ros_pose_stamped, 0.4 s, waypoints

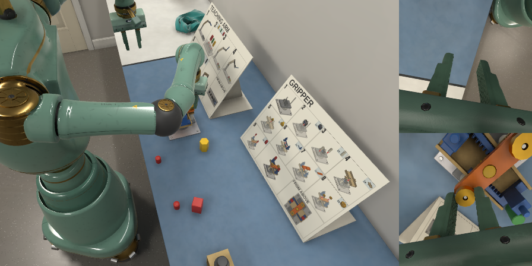R 525 -30 106, -1 0 -100, -85 53 1, 25. L 373 174 259, 0 1 -100, -100 0 0, 33. Base. Camera 316 -755 847, 20 61 -77, 95 -31 0
right_pose: {position: {x: 0.5247, y: -0.0297, z: 0.1062}, orientation: {x: 0.484, y: -0.875, z: -0.002, w: 0.005}}
right_gripper: {position: 0.0245}
left_pose: {position: {x: 0.3731, y: 0.1741, z: 0.2593}, orientation: {x: -0.706, y: 0.708, z: 0.002, w: 0.005}}
left_gripper: {position: 0.0331}
base: {forward: 0.0000, left: 0.0000, turn_left: 0.000}

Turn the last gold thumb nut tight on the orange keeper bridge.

right_pose: {position: {x: 0.5261, y: -0.0300, z: 0.1057}, orientation: {x: 0.658, y: -0.753, z: -0.004, w: 0.003}}
right_gripper: {position: 0.0395}
left_pose: {position: {x: 0.3734, y: 0.1741, z: 0.2592}, orientation: {x: -0.706, y: 0.708, z: 0.002, w: 0.005}}
